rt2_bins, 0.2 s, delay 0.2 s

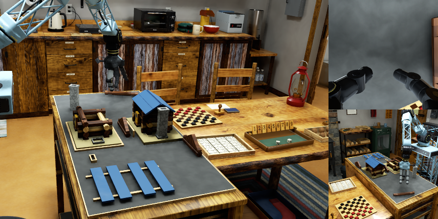R 687 354 975, 4 -2 -100, 58 81 1, 36, tips 0 -31 176, 30 125 157, 0 28 178, -30 123 159. Camera 226 -1469 1564, 37 86 -36, 93 -37 7

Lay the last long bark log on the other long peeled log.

0 147 159 122 129 131 143 195 128 128 128 128 128 128 128 128 128 128 128 128
